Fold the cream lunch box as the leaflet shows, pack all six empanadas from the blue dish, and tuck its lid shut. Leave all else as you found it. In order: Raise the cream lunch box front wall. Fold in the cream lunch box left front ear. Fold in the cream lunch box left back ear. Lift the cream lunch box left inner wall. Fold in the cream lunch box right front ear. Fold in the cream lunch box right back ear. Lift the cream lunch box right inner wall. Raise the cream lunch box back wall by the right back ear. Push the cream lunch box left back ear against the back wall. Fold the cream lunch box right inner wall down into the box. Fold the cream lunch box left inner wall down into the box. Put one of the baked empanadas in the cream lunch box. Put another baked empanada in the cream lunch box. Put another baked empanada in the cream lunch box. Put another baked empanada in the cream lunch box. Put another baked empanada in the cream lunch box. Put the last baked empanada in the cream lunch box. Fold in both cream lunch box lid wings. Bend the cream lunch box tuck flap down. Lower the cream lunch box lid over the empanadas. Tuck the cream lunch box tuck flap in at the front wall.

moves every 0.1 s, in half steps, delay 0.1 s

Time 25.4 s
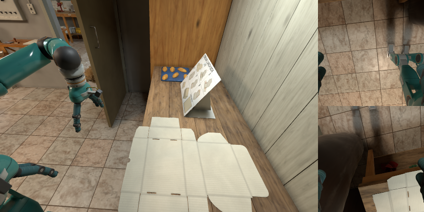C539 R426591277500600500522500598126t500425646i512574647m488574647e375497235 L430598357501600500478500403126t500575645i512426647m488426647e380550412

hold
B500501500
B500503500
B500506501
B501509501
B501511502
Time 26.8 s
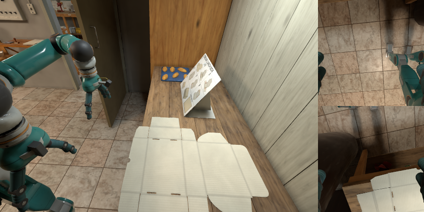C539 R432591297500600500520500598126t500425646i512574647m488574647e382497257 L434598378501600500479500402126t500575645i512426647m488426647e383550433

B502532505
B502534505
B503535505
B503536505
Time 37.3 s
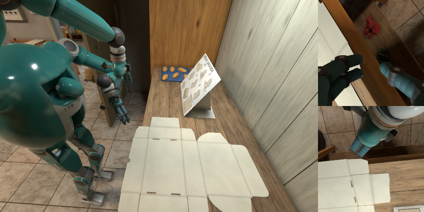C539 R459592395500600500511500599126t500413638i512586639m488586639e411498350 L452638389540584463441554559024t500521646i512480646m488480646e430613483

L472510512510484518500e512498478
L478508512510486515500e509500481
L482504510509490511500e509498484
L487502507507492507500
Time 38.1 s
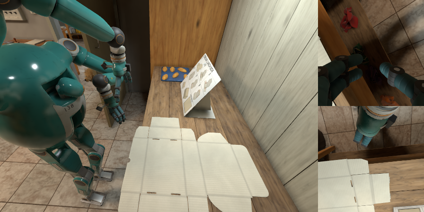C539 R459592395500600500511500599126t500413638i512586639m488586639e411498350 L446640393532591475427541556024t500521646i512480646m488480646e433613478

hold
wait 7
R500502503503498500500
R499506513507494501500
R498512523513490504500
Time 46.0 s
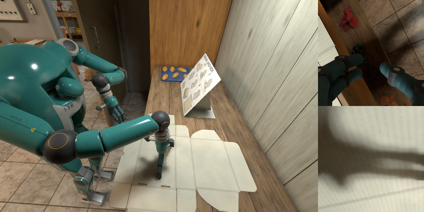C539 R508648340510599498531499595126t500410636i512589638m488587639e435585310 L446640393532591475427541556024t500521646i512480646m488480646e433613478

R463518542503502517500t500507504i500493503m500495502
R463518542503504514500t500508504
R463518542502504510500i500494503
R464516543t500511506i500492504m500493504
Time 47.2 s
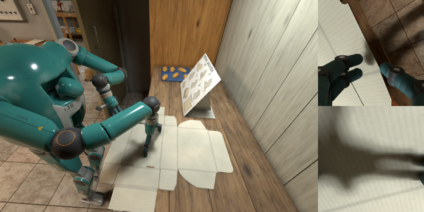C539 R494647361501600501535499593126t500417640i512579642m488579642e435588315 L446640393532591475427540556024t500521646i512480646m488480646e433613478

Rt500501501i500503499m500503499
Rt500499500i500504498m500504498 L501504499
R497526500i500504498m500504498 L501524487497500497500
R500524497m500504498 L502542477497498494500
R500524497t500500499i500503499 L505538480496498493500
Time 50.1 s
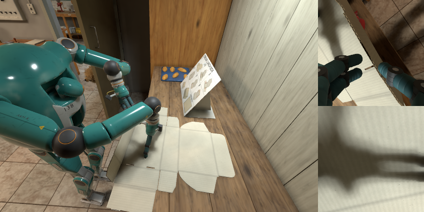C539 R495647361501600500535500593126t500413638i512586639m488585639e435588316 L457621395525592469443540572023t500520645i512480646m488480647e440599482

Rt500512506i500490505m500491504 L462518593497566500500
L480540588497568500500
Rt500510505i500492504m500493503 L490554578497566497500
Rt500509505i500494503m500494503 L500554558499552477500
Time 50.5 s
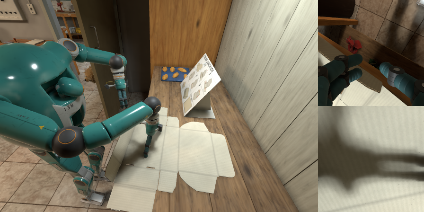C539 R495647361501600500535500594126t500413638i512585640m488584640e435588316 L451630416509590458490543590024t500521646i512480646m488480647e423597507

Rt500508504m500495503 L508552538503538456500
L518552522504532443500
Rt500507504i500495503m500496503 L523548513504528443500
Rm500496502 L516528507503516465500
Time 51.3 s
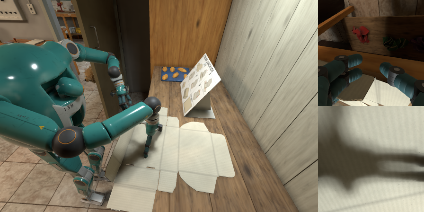C539 R495647361501600500535500594126t500413638i512586639m488585640e435588316 L455641420536582455528536589024t500521646i512480646m488480647e408600517

R499522499i500498501 L531502499501502501500
Rm500498501 L555506497503504500500
R499522499 L565506492504504501500
Rm500499500 L566504488506504503500
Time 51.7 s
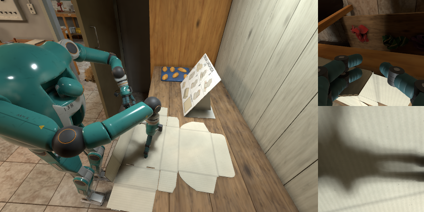C539 R495647361501600500535499594126t500412638i512585639m488585640e435588316 L465641419534583456530535589024t500521646i512480646m488480647e413600513

Rt500503502i500499501 L563502480506502505500
Ri500498501m500499501 L559500470505498510500
Rt500505503i500497502m500498502 L551496457509498517500
Rt500506503 L542492446511498524500
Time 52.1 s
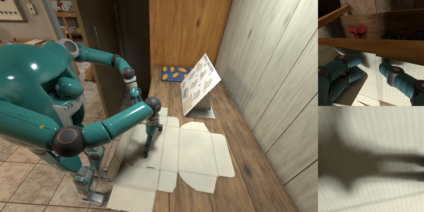C539 R495647361501600500535499594126t500412638i512585639m488585640e435588317 L477641413528588460528532591023t500521645i512480646m488481647e426600502

Rt500505503 L536492441512496531500m500499499
Rt500504502i500498501 L534494438514496535500
Rm500499501 L531498433515498536500
Rt500503502i500499501m500499500 L525504433515500536500m500499500
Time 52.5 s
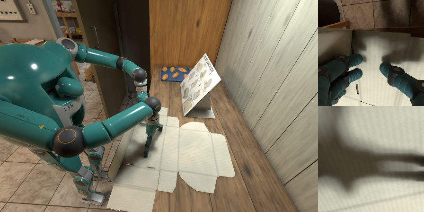C539 R495647361501600500535499594126t500412637i512585639m488585640e435588316 L484640398501596472517528595024t500521646i512481646m488480646e442596481

Rt500504503i500498502m500498501 L511508436515500531500
Rt500507504i500496502m500497502 L493508446512500522500m500500501
L473510458509500517500
Rt500505503i500497501m500498501 L464514469507500513500i500499500
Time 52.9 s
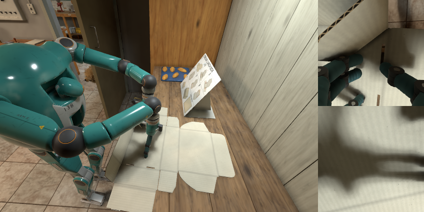C539 R495647361501600500535499594126t500413638i512585639m488585640e435588316 L480641387485597480514522597024t500521646i512481646m488479647e448594462

Rt500504502i500498501m500499501 L474510481504500507500
Rt500503502 L497504497i500498501
L533496523496498493500
Rt500505503i500497502m500497501 L561486549488498483500
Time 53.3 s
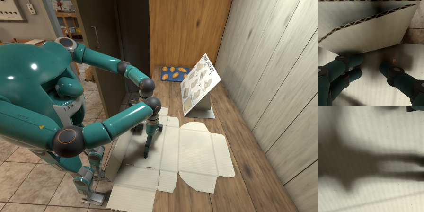C539 R495647361501600500535499594126t500412638i512585639m488585640e435588316 L482641389487597479514522597024t500521646i512480647m488480647e448594461

Rm500498501 L546484579482500475500
L525490598479500472500
L542490586478500468500i500500499
L578488560479502464500
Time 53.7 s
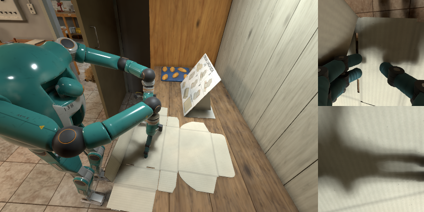C539 R495647361501600500535499594126t500412638i512585640m488585640e435588316 L490638405506594466519533593025t500521646i512479647m488480647e441595484

L611492534479504467500i500501500
Ri500498501 L628502513477506472500
Rt500504502 L624514499474508478500
L606524493473508482500
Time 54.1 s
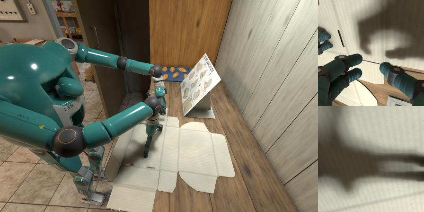C539 R495647361501600500535499594126t500412637i512586639m488585640e435588316 L516637409523583449531544584024t500521646i512480647m488480647e441597482

Rt500505503i500497502 L562526493483504489500
Rt500507504i500495502m500496502 L521526495
Rt500511506i500493504m500494504 L504526496
Rt500510505m500494503 L500528497
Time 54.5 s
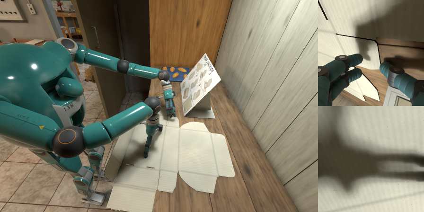C539 R495647361501600500535499594126t500412638i512585640m488584640e435588316 L524641408527577442535548580022t500519645i512480647m488480647e442599476

Ri500494503 L498524496500500503500
R499522499t500508504i500495502m500496502 Lt500505502
Rt500506504i500496502m500497502
Rt500507504 Lt500508503
Rt500508505i500495503m500495503 L496516493t500509504
R501522499t500507504i500496502m500496502 L490510493t500510504
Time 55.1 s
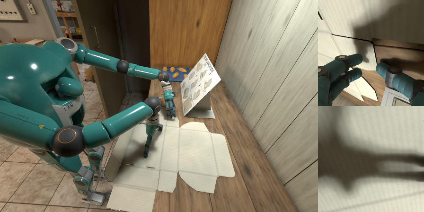C539 R495647361501600500535499594126t500412638i512585640m488584640e435588317 L525642409527577442535548580019t500516643i512480647m488480647e442599476

Rt500505503i500497502m500498501 L486504492t500511504
Rt500504502i500498501 L487502493t500511503
Rt500504502i500499501m500499500 L491502495
Rt500503502m500500501 L496506493
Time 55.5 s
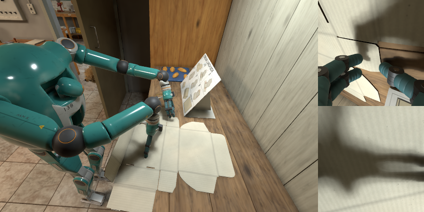C539 R495647361501600501535499594126t500412637i512585640m488584640e435588317 L523640407527577442535548580025t500522646i512480647m488480647e441600478

Rt500505503i500498501m500499501 L498508490
Rt500508504i500495502m500496502 L498508484
Rt500507504i500496502m500497502 L497510480t500503501
Rt500506503i500497501m500498501
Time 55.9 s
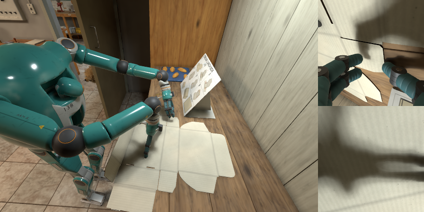C539 R495647361501600501535499594126t500412637i512585640m488584640e435588317 L522640405527577442535548580028t500525646i512480647m488480647e441600477

Rt500508505i500495503m500496502 L500510492t500501501
Rt500509505 L500504494
Rt500511506i500494504m500494503 L500496494t500500501
Rt500509505i500495503m500495503 L500488494t500499500
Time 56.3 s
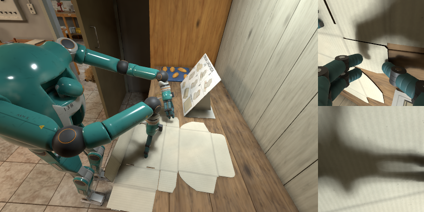C539 R495647362501600501535499594126t500412637i512585640m488584640e435588317 L522639405526578442535548581029t500526647i512480647m488480647e442599476

Rt500508504i500496502m500497502 L501480493t500497499
Rt500506503i500497501m500498501 L501474490
Rt500505503i500498501m500499501 L501472487t500495498
Rt500504503 L500470483t500494498
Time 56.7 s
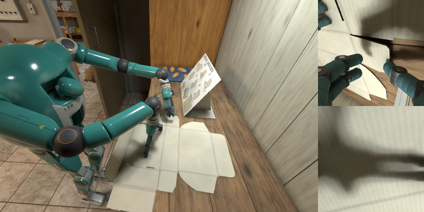C539 R495647362501600501535499594126t500412637i512585640m488584640e435588316 L521633404526578443535548581030t500526647i512480647m488480647e443597477

Rt500507504i500496502m500497502 L499470477t500493498
Rt500507504i500497502 L498472473t500492498
Rt500505503i500498501m500499501 L498476473
Rt500504502m500499500 L502492504t500493498
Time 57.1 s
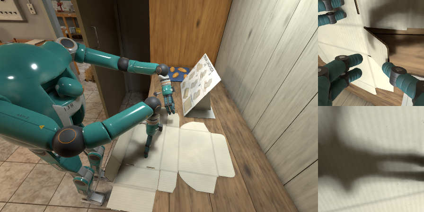C539 R495647362501600501535499594126t500412637i512585640m488584640e435588316 L521626400526577443535548581025t500522646i512480647m488480647e444594475

Ri500499500m500499500 L505508538t500494498
Rt500503502m500501500 L510524548493502502500t500499500
Rt500505503i500498501m500498501 L510538537489504503500t500503501
Rt500509505i500495503m500495503 L508560524489504503500
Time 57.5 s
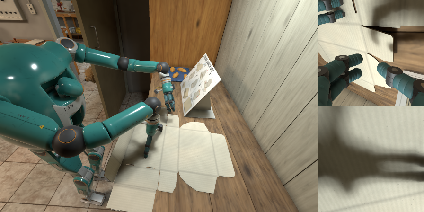C539 R495648361501600501535499594126t500412637i512585639m488585640e435588317 L522629407525576440536551578021t500518644i512480647m488480647e442596479

Rt500512506i500492504m500493503 L507570510487506502500
L504550487490504502500
L499516466493502502500
L497490459
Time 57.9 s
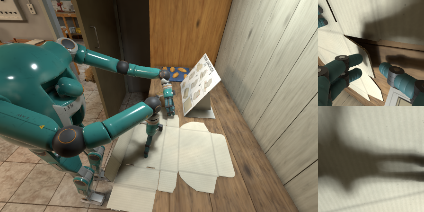C539 R495647362501600501535499594126t500412637i512584640m488584640e435588317 L522639405521571432537558572023t500520645i512480647m488480647e441601475

L498476465
L497460462503500500500e514478497
L497452459506498500500
L497456451510496498500
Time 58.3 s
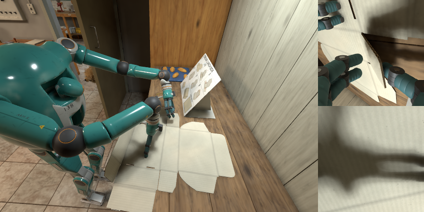C539 R495647362501600501535499594126t500412637i512584640m488584640e435588317 L521631397522572434537557574025t500521645i512480647m488480647e444598474

Rt500512506i500492504m500493504 L495466441513494498500
L494482434511494500500
L492496429510496498500
L495512432513496498500t500499500
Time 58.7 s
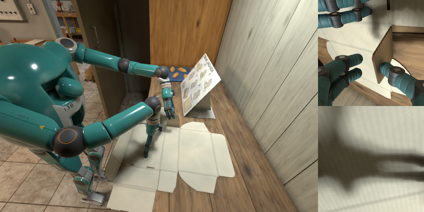C539 R495647362501600501535499594126t500412638i512584640m488584640e435588316 L519626385525576440535550579025t500522645i512480647m488480647e447593466

Rt500511506i500494503m500494503 L494522437513494498500
Rt500510505m500495503 L494530448511494500500
Ri500495503 L496536458510496498500
Rt500509504m500496502 L499540469507496498500
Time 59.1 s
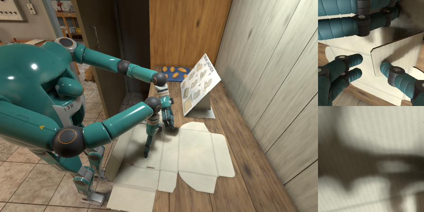C539 R495647362501600501535499594126t500412638i512584640m488584640e435588316 L517630372528581448532542585025t500521646i512480647m488480647e449593455

Rt500508504i500496502 L499540477506498500500
Rt500507504m500496502 L501526490504498501500
Rt500509506i500494503m500495503 L504504501
Rt500512506i500492503m500493503 L508468524
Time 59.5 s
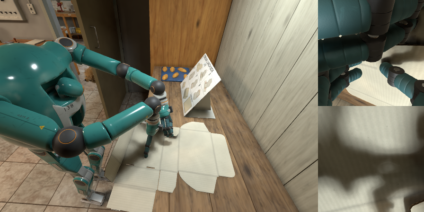C539 R495647361501600501535499594126t500412637i512585640m488584640e435588316 L517636369530583452531539587024t500521645i512480647m488480647e448594452

Ri500493503 L510436548
Rt500509504i500495502m500496502 L513432568
Rt500508504i500496502 L512442577500496506500
Rt500511506i500493504m500494504 L501452586499484527500
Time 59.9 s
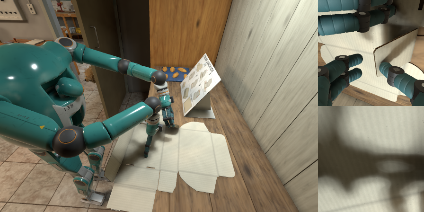C539 R495647362501600501535499594126t500412637i512584640m488584640e435588316 L519624380530583453530539587024t500521645i512480647m488480647e450589463

Rt500515508i500490505m500490505 L487458595497472547500
Rt500516508i500489505 L469472597496466554500e496474548
R499524499t500513507i500492504m500492504 L455484595494464550500e486490564
R497524500t500510505i500495503m500495503 L443498587494464527500
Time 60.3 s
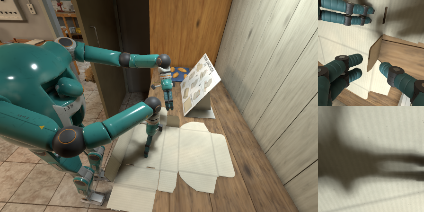C539 R495647362501600501535499594126t500413638i512584640m488583641e435588317 L513615401511588455497546589024t500521645i512480647m488480647e448584474

R496524502t500507504i500497502m500497502 L433508577495464509500
R492524503500498503500t500505503i500498501m500499501 L420512573494462500500
R487524507500496503500t500504502i500499501m500499500 L407516572494458497500
R483524512499494504500t500504502m500500499 L396522570494456497500
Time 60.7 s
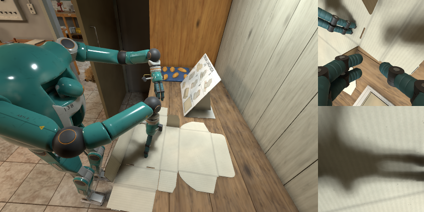C539 R495647362501600501535499594126t500412638i512584640m488584641e435589316 L497617419519587454469550581024t500521645i512480647m488480647e433591500

R478524515t500503502i500499500 L390530556494456497500
R479522513499496501500i500499500 L398544538494456497500
R485522508499496501500t500507504i500496502m500497502 L414576524494458497500
R487522505t500510505i500494503m500495503 L434592512494466497500
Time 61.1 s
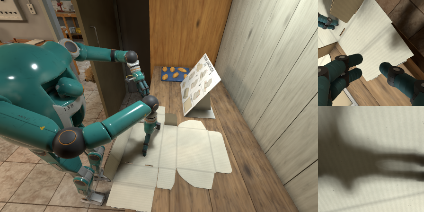C539 R492648364502600500532499595126t500411637i512585639m488584639e435589316 L473629431538584461443555561024t500521645i512480647m488480647e411596517

R487522505t500512506i500493504m500493504 L463562504496482499500
Ri500492504
Rt500512506m500492504 L501502499
Rm500493504
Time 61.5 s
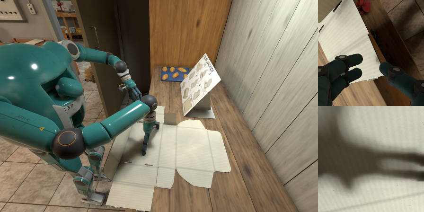C539 R492647365502600500532499595126t500412637i512585640m488584640e435590316 L468636432542583462439556555024t500521645i512480647m488480647e406600518

R493522502499498504500
Rt500511506
Ri500494503m500494503
Rt500509505m500495503 L503502500
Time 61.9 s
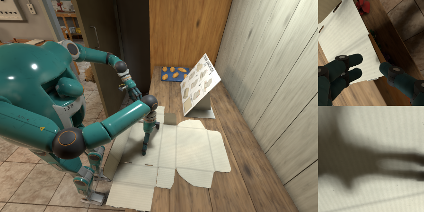C539 R492647365501600501532499595126t500412637i512585639m488584640e435589316 L468636432542583462439556556024t500521645i512480647m488480647e406600518

Rt500508504i500495502m500496502
Rt500507504i500496502m500497502
Rt500506503i500497502m500497501
Rt500507504 Lt500501500i500499500
R494522500m500497502 L501514501t500507500i500494500m500494500
R499520499t500509505i500495503m500495503 L503534500499500499500
R500520500t500510505i500494503 L503548497497500497500
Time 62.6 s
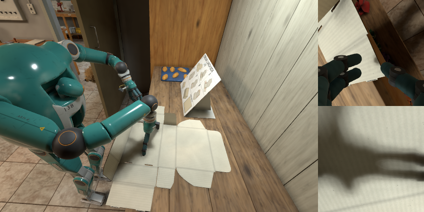C539 R492647365501600500532499595126t500412638i512585639m488585640e435589316 L468640431542582462439557555033t500526646i512476647m488476647e404602517

Rt500509505 L504550498496500496500
Rt500508504i500495502m500496502 L518538498
Rt500507504i500496502 L542518496
Rm500497502 L549504494
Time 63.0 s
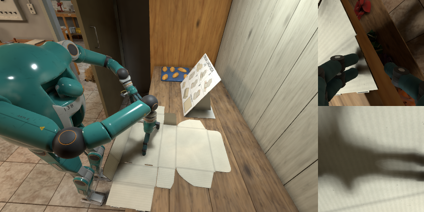C539 R492647365501600501532499595126t500412637i512585640m488584640e435589316 L473647431544581460440559554036t500527645i512474647m488474647e404606515

Rt500508504m500496502 L539500496
Ri500495503 L524490498500502500500
L511474500499504499500
Rt500510505i500494503m500495503 L503456500497508497500t500499500
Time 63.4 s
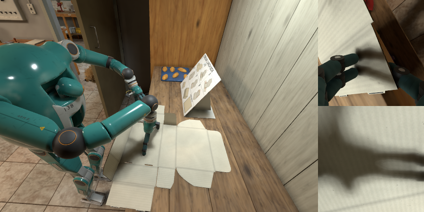C539 R492647365501600501532499595126t500412637i512585640m488584640e435589316 L478644430543580459441560555037t500528645i512474647m488474647e408605514

Rt500511506i500493503m500493503 L500444497497512497500
Rt500512507i500492504m500493504 L501434487499518499500
Rt500512506 L499430477499522499500
L498428465496524499500
